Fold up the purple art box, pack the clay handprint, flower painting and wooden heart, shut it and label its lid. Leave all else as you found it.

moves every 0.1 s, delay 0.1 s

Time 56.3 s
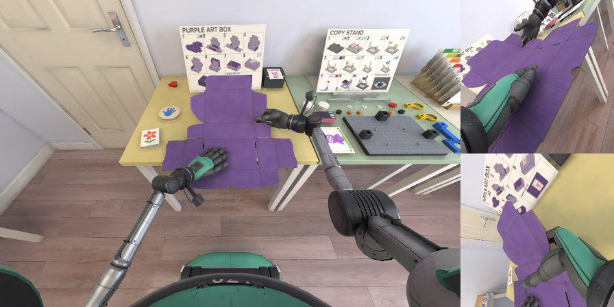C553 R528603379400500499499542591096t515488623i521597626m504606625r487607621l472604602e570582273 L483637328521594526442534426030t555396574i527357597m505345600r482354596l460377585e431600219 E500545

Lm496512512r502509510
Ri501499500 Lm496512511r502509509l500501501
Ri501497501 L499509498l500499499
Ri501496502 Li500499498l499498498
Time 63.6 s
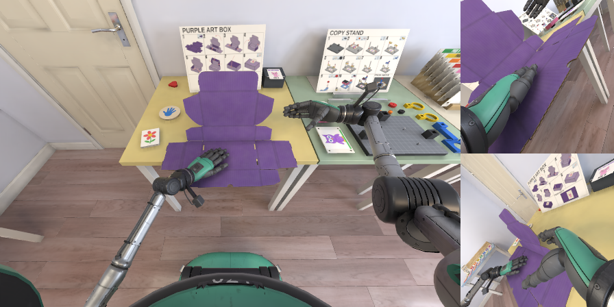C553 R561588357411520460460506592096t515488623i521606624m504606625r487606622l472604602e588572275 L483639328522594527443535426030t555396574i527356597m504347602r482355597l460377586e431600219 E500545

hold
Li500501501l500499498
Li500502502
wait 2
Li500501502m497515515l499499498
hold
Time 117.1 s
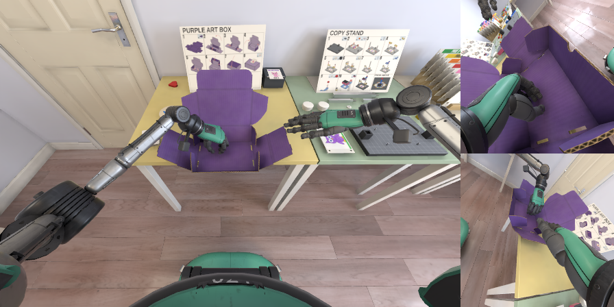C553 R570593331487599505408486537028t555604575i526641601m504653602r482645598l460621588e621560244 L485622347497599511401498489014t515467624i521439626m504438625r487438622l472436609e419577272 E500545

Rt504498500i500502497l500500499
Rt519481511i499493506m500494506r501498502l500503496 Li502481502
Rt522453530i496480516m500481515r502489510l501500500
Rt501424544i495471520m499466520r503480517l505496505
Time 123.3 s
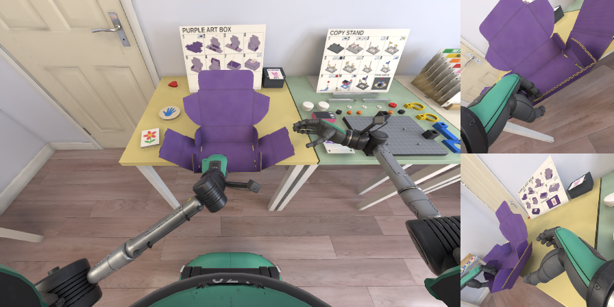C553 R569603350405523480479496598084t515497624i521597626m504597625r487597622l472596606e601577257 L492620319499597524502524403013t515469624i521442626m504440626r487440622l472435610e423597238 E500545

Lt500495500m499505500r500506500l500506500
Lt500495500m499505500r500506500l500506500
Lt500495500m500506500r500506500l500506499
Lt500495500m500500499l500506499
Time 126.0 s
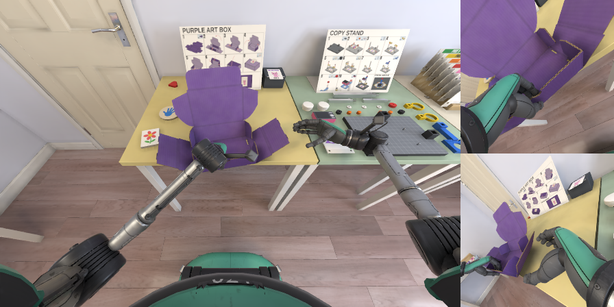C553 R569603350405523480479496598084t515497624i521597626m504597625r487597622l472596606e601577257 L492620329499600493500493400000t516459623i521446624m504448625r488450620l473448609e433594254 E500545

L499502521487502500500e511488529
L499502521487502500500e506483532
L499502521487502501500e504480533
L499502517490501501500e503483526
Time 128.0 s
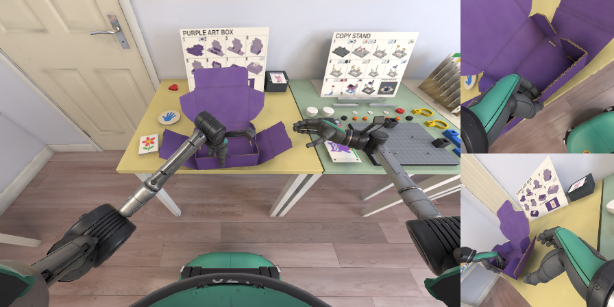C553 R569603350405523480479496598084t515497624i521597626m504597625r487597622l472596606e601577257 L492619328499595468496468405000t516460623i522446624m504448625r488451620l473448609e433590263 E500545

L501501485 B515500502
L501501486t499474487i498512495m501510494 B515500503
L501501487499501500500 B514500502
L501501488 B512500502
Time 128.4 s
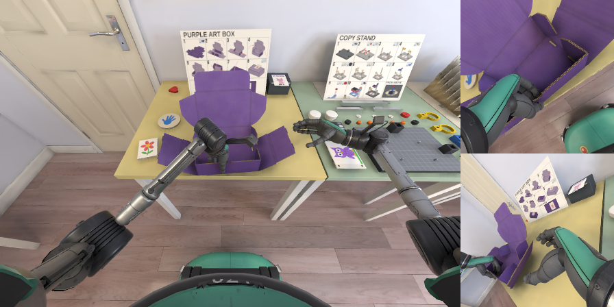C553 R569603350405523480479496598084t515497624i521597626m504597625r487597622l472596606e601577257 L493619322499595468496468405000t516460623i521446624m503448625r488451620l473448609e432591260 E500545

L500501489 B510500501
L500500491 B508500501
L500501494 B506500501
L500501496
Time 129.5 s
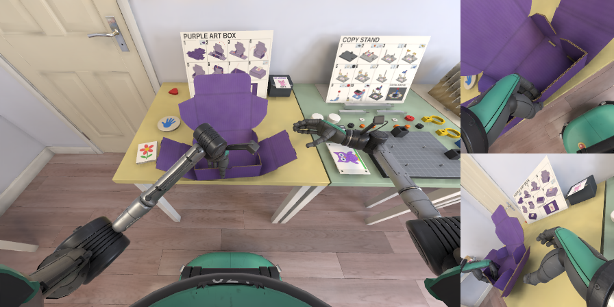C553 R569603350405523480479496598084t515497624i521597626m504597625r487597622l472596606e601577257 L493620318498595468495468405000t515460623i520446624m503448624r488451620l473448609e431592258 E500545

Rr499513497l499505498
Rl498504498
Rr499509498l497504498
Rr500506499l498504497
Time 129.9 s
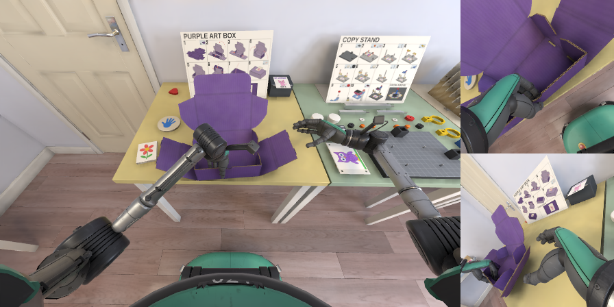C553 R569603350405523480479496598084t515497624i521597626m504597625r486610619l471601604e601577257 L493619318498595468495468405000t515460623i520446624m503448624r488451620l473448609e431592258 E500545

Rl498506496
Rr500504499l498507496
Rr500504499l497510494
Rl497508494
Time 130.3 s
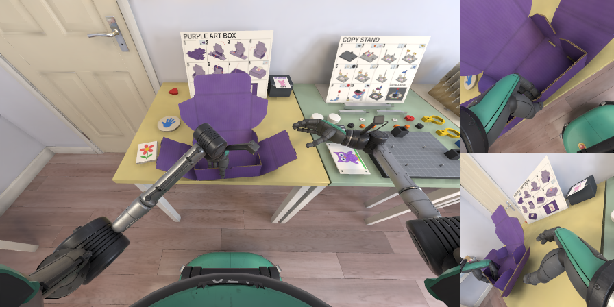C553 R569603350405523480479496598084t515497624i521597626m504597625r486616618l468610599e601577257 L493619318498595468495468405000t515460623i520446624m503448624r488451620l473448609e431592258 E500545

Rl499504496
Rr500501500l499504497
hold
R498501502
R487506515501498498500l499504497 L500501500
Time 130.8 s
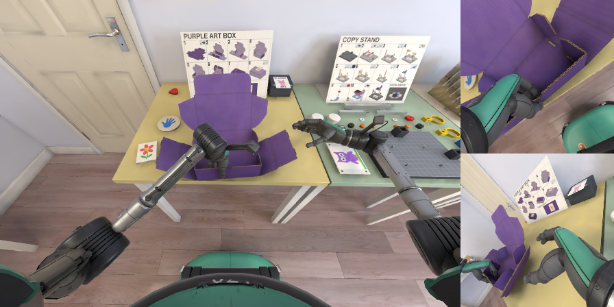C553 R569603350405523480479496598084t515497624i521597626m504597625r486618618l466615595e601577257 L493619318498595468495468405000t515460623i520446624m503448624r488451620l473448609e431592258 E500545

R477512527502496497500l499503497 L500502500t499475488m502511494r500503498
R476511528501496497500l499503497
R482508521501497497500
R486507516501498497500
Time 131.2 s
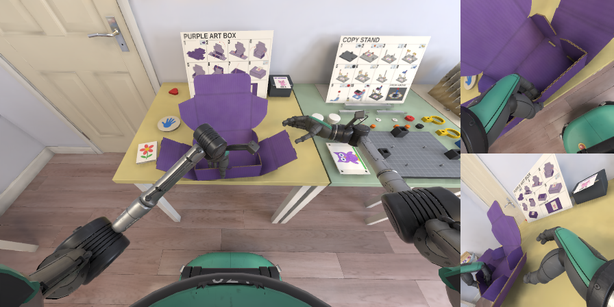C553 R561607360407527476473495596084t515497624i521597626m504597625r486618618l465618592e591573272 L493620318499595469495469405000t515460624i520447624m504448624r488452620l473448609e431592257 E500545

R487507515501499498500
R484506514501499498500
R475504511501498498500
R467503506500498499500
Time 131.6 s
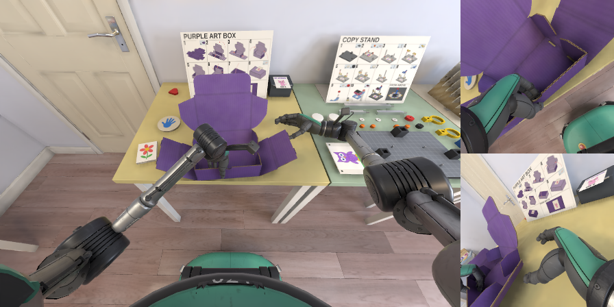C553 R553610365408530474471495596084t515497624i521597626m504597625r486618618l465618591e582566283 L493620318498595469495469405000t515460624i520447624m504448624r488452620l473448609e431592258 E500545

R463503501499499502500
R463502498498499505500
R462501498497497507500
R462501498496496508500
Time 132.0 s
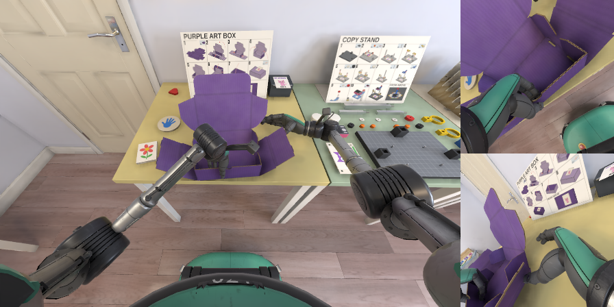C553 R538610365408524470468495595084t515497624i521597626m504597625r486618618l465618591e577571281 L493620318498595469495469405000t515460624i520447624m504448624r488452620l473448609e431592258 E500545

R463501496497495506500
R469501494498495503500
R483500488499497501500
R495498481e522531467
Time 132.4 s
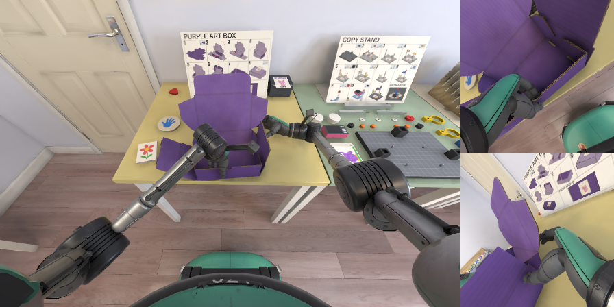C553 R526610363408517464463496593084t515497624i521597626m504597625r486618618l465618591e571570283 L493620318498595469495469405000t515460624i520447624m504448624r488452620l473448609e431592258 E500545

R502495476e528530461
R502491474
R502488476497500501500i500499500
R501483480493500500500
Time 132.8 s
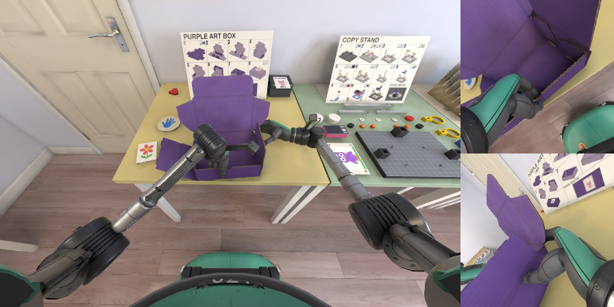C553 R526607352408517463462498593085t514497624i521597625m504597625r486618618l465618591e583583266 L493620318498595469495469405000t515460624i520447624m504448624r488452620l473448609e431592258 E500545

R500479487488501500500
R499477492484501500500
R499481495486501500500
R499490498492501500500
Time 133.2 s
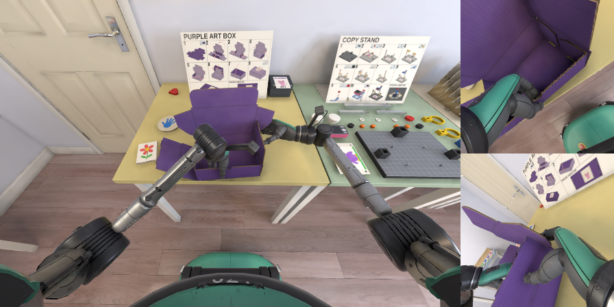C553 R526598348408510462464516592085t514497624i521596625m504598625r486618618l465618591e590583260 L493620318498595469495469405000t515460624i520447624m504448624r488452619l473448609e431592258 E500545

hold
hold
R489501499
R479504497
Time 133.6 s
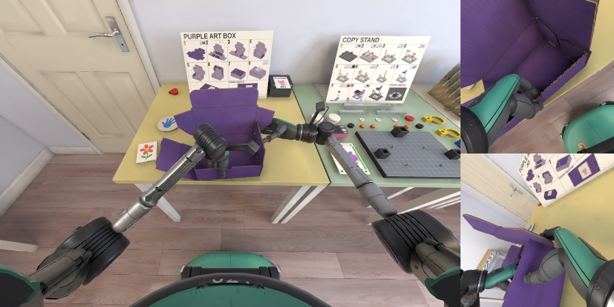C553 R525598347408509462464518592085t514497624i521596625m504598625r486618618l465618591e590584260 L493620318498595469495469405000t515460624i520447624m504448624r488452619l473448609e431592258 E500545

R476511496
R480517496
R487523496 L500502500
R492526497t496500500
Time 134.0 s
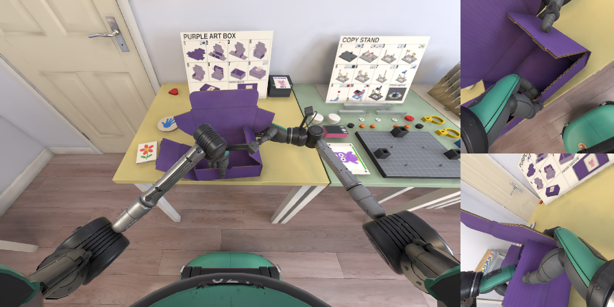C553 R517603346408508462464518592086t519497624i521596625m505599625r486618618l465618591e585586260 L493620318498595469495469405000t515460624i520447624m504448624r488452619l473448609e431592258 E500545

R497520497m499498500
R499510498m500499500
Rt493498499
Rt493497499
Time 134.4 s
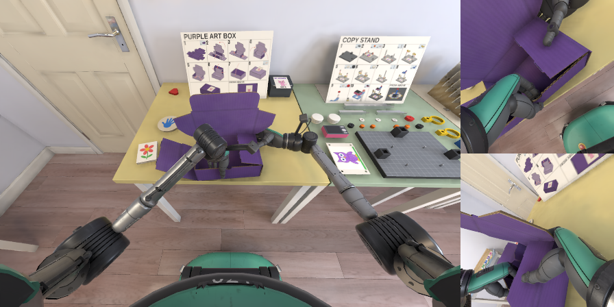C553 R517608346408508463464518592086t519497624i521597625m505599625r486618618l465618591e584587260 L493620318498595469495469405000t515460624i520447624m504448624r488452619l473448609e431592258 E500545

hold
hold
hold
hold
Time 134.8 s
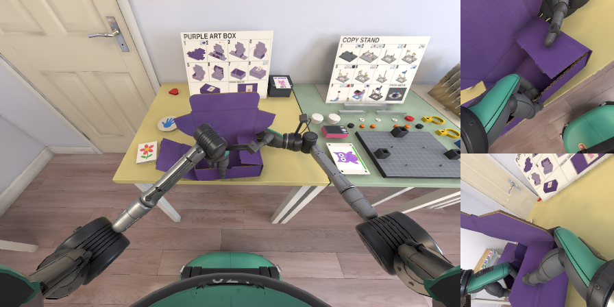C553 R517608346408509463464518592087t517496624i521597625m505599625r486618618l465618591e584587260 L493620318498595469495469405000t515460624i520447624m504448624r488452619l473448609e431592258 E500545

R500504500
R500505500
hold
R501503499
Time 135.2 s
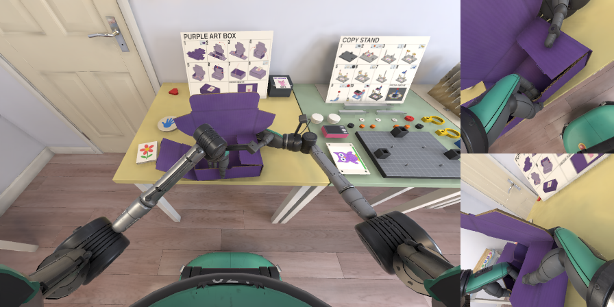C553 R517608346408509462464518592088t517496624i521597625m505599625r486618618l465618591e584587260 L493620318498595469495469405000t515460624i520447624m504448624r488452619l473448609e431592258 E500545

R501504499
hold
hold
hold
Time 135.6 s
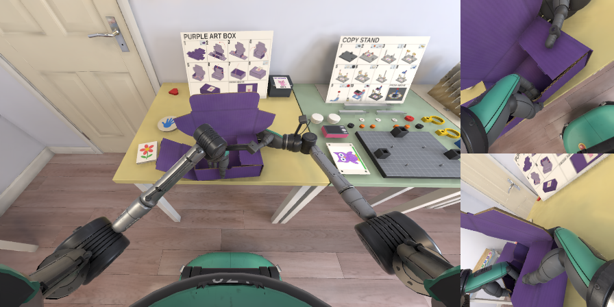C553 R517609346408509463464518592087t517496624i521597625m505599625r486618618l465618591e583587260 L493620318498595469495469405000t515460624i520447624m504448624r488452619l473448609e431592258 E500545

R500504499
L500500500500500500500
hold
hold
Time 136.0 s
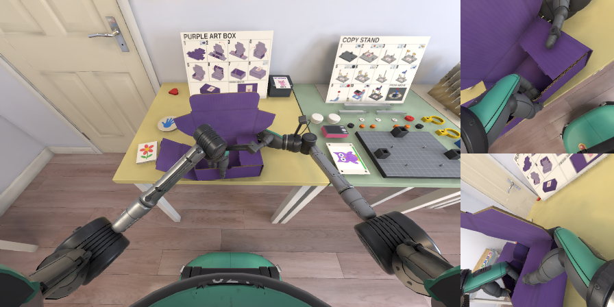C553 R517609346408509462464518592088t517496624i521597625m505599625r486618618l465618591e583587260 L493620318499595469495469405000t515460624i520447624m504448625r488452620l473448609e431592257 E500545

hold
L500500500500500500500
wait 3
Lt498482493i500508497m500508496
R501503499 Lt499495498i500502499m500502499r500501500
R501504499 Lt500501500i500499500m500499500r500499500l500499500
Lt500501500i500499500m500498500r500498500l500498500
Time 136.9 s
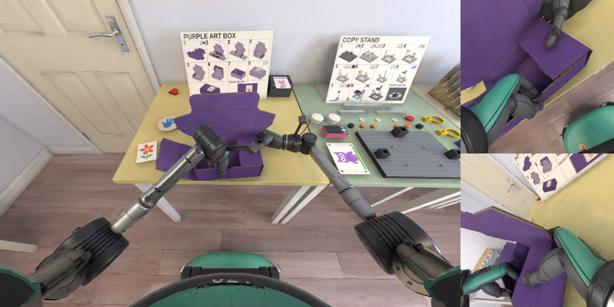C553 R517609346408509462464518592088t518496624i521597625m505599625r486618618l465618591e583587260 L493620318499595469495469405000t515461624i520446624m504448625r488451620l473448609e431592257 E500545

R500504499 Lt500501500i500498500m500498500r500497500l500497500
Lt500502500i500497500m500497500r500497500l500497500
Lt500506499i500492500m500491500r500492501l500492500
R500504499 Lt499513500i500486501m500488500r500484501l500486501
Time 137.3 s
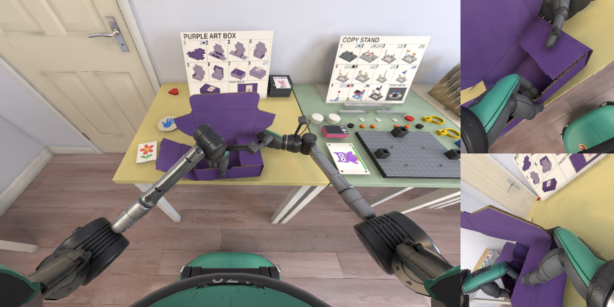C553 R517610346408509462464518592088t519495624i521597625m505599625r486618618l465618591e583587260 L493620318499595469495469405004t516464624i520443624m504445625r488448620l473444609e431592257 E500545

Lt499517500i500481501m500483500r500479502l498482501
Lt500519501i501480502m500482501r500477501l498480501
Lt500518501i501480501m500481501r500484501l499480500
Lt500519500i501481500m500480500r500483500l500481498
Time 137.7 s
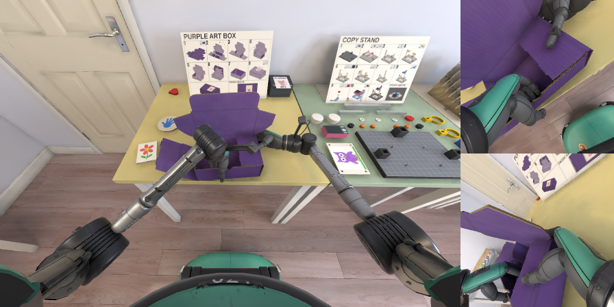C553 R517610346408509462464518592088t519495624i521597625m505599625r486618618l465618591e583587260 L493620318499595469495469405044t515482624i521422626m504425625r488424622l471423610e431592257 E500545

R500504499 Lt500516500i500485500m500483500r500484500l502485497
Li500492500r500487500
Li500497500
Lm500499500
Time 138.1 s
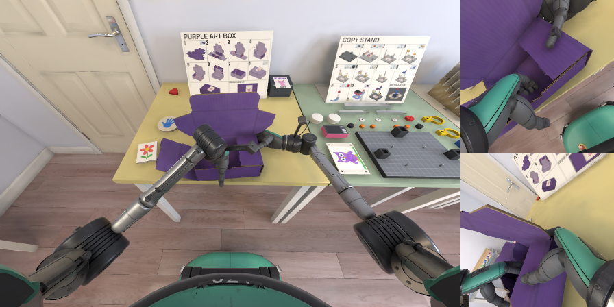C553 R517610346408509462464519592088t520495624i521597625m505599625r486618618l465618591e583587261 L493619318499595469495469405078t515499625i521406626m504407625r488408622l472406607e431592257 E500545

Li500499499
R500504499
hold
Lm500499500
L500495500i500501500
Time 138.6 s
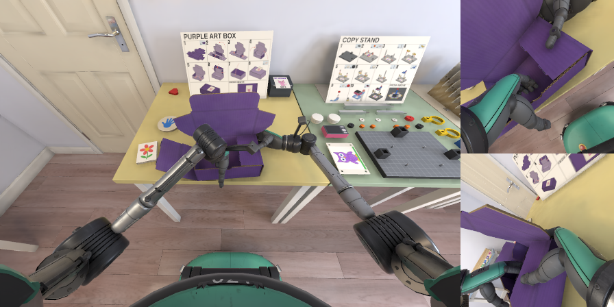C553 R517610346408509462464519592088t520495624i521597625m505599625r486618618l465618591e583587261 L493620318499595469495469405080t515501624i521405625m504406625r488406622l473406607e431592257 E500545

L500476498499500500500
L501458496
L506455493503501500500
L513464491508501500500
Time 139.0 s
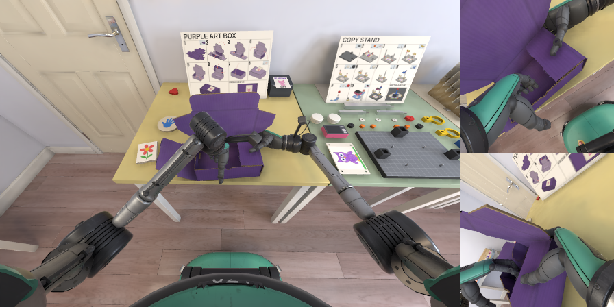C553 R517610346408509462464519592089t520494624i521597625m505599625r486618618l465618591e583587260 L494608317499595469495469405080t515501624i521406625m504405625r488406622l473406607e432591260 E500545

L522479487513502499500
L529491485517503498500
L532497483519504498500
L532498483519504498500
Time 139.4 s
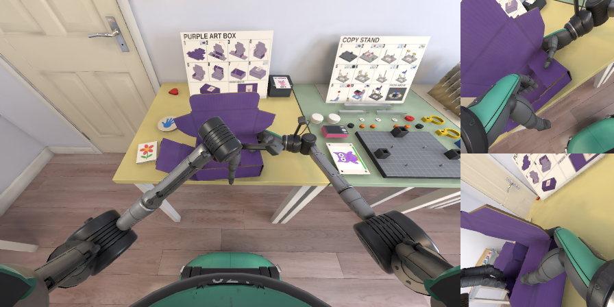C553 R517610346408509462464519592089t520494624i521597625m505599625r486618618l465618591e583587261 L505600311500600493490493401080t515501624i521406625m504405625r488405622l473406607e435592260 E500545

L532499484519504498500
L532500487517503498500
L534503497511502498500
L533507508e523498508
